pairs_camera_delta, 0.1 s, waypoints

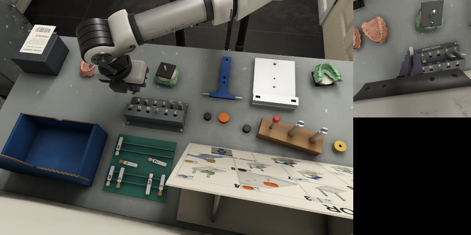R -115 -83 641, 12 23 97, 98 14 -15, 8. Base. Camera 609, -9 -42 -90

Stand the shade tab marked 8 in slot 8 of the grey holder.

position x=+12 y=+2 z=-13 rotation rx=-6.0 ry=-1.0 rz=+1.0 grip=-8 | base forward=-1 left=+0 turn_left=+0.0
